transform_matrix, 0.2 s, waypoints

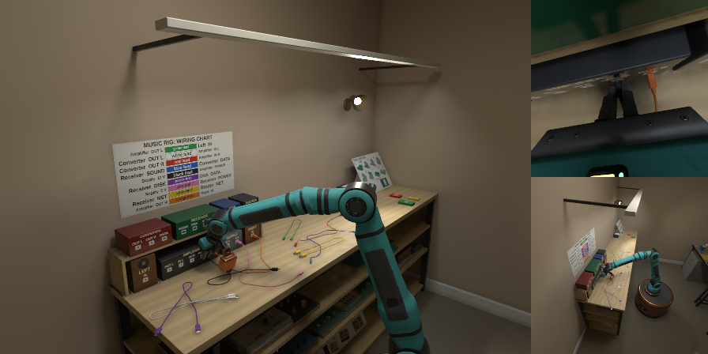R 895 163 49, 53 -9 -85, -16 -99 0, 11. Camera -100 1122 733, 55 -80 -24, -82 -57 -1
matrix: 0.834 -0.164 0.527 0.895 -0.139 -0.987 -0.086 0.163 0.534 -0.001 -0.845 0.049; gripper: 0.011

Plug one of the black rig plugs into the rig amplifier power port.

matrix: 0.828 -0.165 0.536 0.905 -0.139 -0.986 -0.089 0.161 0.544 -0.001 -0.839 0.049; gripper: 0.000
